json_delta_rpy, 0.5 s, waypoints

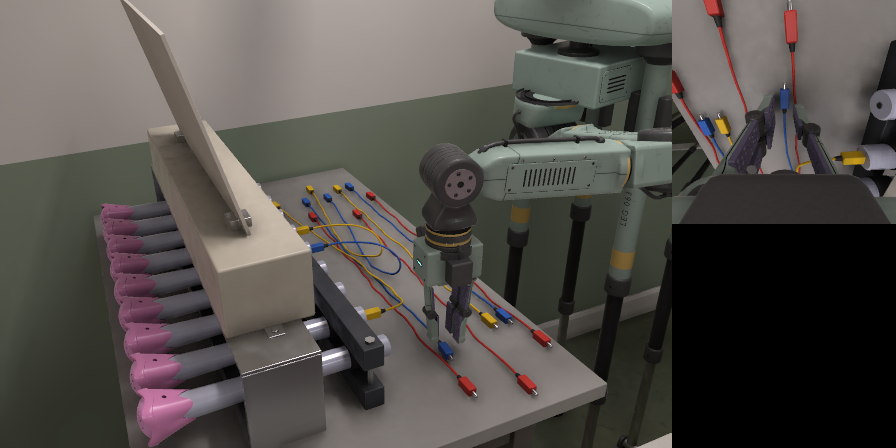R 699 221 42, 0 0 -100, 96 -29 0, 23. Base. Camera 1235 771 600, -48 -75 -45, -83 56 -4

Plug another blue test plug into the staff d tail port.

{"arm": {"position": {"x": 0.6, "y": -0.5, "z": -21.4}, "rotation": {"roll": 0.0, "pitch": 0.0, "yaw": -0.5}}, "base": {"forward": 0.3, "left": 0.0, "turn_left": 0.0}}
